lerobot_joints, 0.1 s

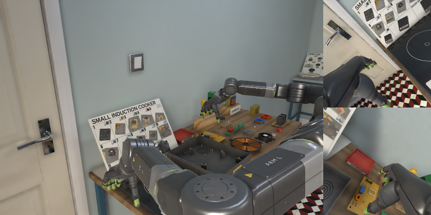R joints 80 32 -76 66 59 -60 32, 675 -211 143, 0 0 -100, 100 9 0, 69, tips 15 -10 124, 15 103 124, 6 44 74, -10 40 67, -21 39 61. L joints 54 88 -60 104 72 -47 23, 453 470 133, 0 0 -100, -100 -1 0, 96, tips 15 12 123, 21 -106 124, 4 -106 125, -13 -107 122, -28 -104 102. Torso joints 285. Base. Camera -103 781 627, 73 -61 -32, -64 -76 -2
{"right_j1.pos": 80.3, "right_j2.pos": 32.4, "right_j3.pos": -75.6, "right_j4.pos": 66.4, "right_j5.pos": 58.8, "right_j6.pos": -60.1, "right_j7.pos": 31.8, "right_grip.pos": 71, "right_thumb_x.pos": 15.2, "right_thumb_y.pos": -10.2, "right_thumb_z.pos": 123.6, "right_index_x.pos": 15.1, "right_index_y.pos": 103.1, "right_index_z.pos": 124.3, "right_middle_x.pos": 6.2, "right_middle_y.pos": 43.5, "right_middle_z.pos": 74.5, "right_ring_x.pos": -9.9, "right_ring_y.pos": 40.2, "right_ring_z.pos": 66.7, "right_little_x.pos": -21.4, "right_little_y.pos": 39.1, "right_little_z.pos": 60.6, "left_j1.pos": 53.7, "left_j2.pos": 87.5, "left_j3.pos": -59.6, "left_j4.pos": 104.3, "left_j5.pos": 72.3, "left_j6.pos": -46.9, "left_j7.pos": 23.4, "left_grip.pos": 100, "left_thumb_x.pos": 15.1, "left_thumb_y.pos": 12.0, "left_thumb_z.pos": 123.1, "left_index_x.pos": 21.1, "left_index_y.pos": -105.7, "left_index_z.pos": 124.2, "left_middle_x.pos": 4.0, "left_middle_y.pos": -106.2, "left_middle_z.pos": 125.3, "left_ring_x.pos": -12.5, "left_ring_y.pos": -106.9, "left_ring_z.pos": 121.5, "left_little_x.pos": -28.1, "left_little_y.pos": -104.4, "left_little_z.pos": 102.2, "t1.pos": 284.9, "forward.pos": 0.0, "left.pos": 0.0, "turn_left.pos": 0.0}

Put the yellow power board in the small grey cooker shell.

{"right_j1.pos": 77.6, "right_j2.pos": 31.6, "right_j3.pos": -75.7, "right_j4.pos": 64.7, "right_j5.pos": 58.0, "right_j6.pos": -57.5, "right_j7.pos": 31.5, "right_grip.pos": 65, "right_thumb_x.pos": 15.2, "right_thumb_y.pos": -7.9, "right_thumb_z.pos": 124.0, "right_index_x.pos": 15.1, "right_index_y.pos": 96.1, "right_index_z.pos": 125.4, "right_middle_x.pos": 6.1, "right_middle_y.pos": 43.3, "right_middle_z.pos": 74.5, "right_ring_x.pos": -9.9, "right_ring_y.pos": 40.2, "right_ring_z.pos": 65.8, "right_little_x.pos": -21.2, "right_little_y.pos": 39.4, "right_little_z.pos": 59.2, "left_j1.pos": 53.7, "left_j2.pos": 87.5, "left_j3.pos": -59.6, "left_j4.pos": 104.3, "left_j5.pos": 72.3, "left_j6.pos": -46.9, "left_j7.pos": 23.4, "left_grip.pos": 100, "left_thumb_x.pos": 15.0, "left_thumb_y.pos": 12.0, "left_thumb_z.pos": 123.1, "left_index_x.pos": 21.1, "left_index_y.pos": -105.7, "left_index_z.pos": 124.2, "left_middle_x.pos": 4.0, "left_middle_y.pos": -106.2, "left_middle_z.pos": 125.3, "left_ring_x.pos": -12.6, "left_ring_y.pos": -106.9, "left_ring_z.pos": 121.5, "left_little_x.pos": -28.2, "left_little_y.pos": -104.4, "left_little_z.pos": 102.2, "t1.pos": 284.8, "forward.pos": 0.1, "left.pos": 0.1, "turn_left.pos": 0.0}
